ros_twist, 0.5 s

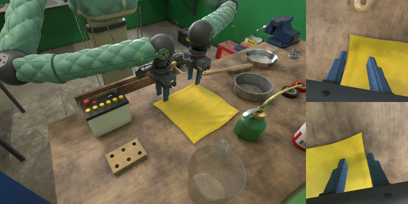R 703 -28 925, 0 0 -100, -99 -11 0, 36. L 687 145 926, 0 0 -100, 99 11 0, 36. Base. Camera 1150 -291 1396, -64 31 -70, 48 88 -5

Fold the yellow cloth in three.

right_twist: {linear: {x: 0.001, y: 0.001, z: -0.057}, angular: {x: -0.01, y: 0.00, z: 0.02}}
right_gripper: {position: 0.018}
left_twist: {linear: {x: 0.001, y: -0.001, z: -0.056}, angular: {x: 0.01, y: 0.01, z: 0.01}}
left_gripper: {position: 0.018}
cmd_vel: {linear: {x: 0.000, y: 0.000}, angular: {z: 0.000}}
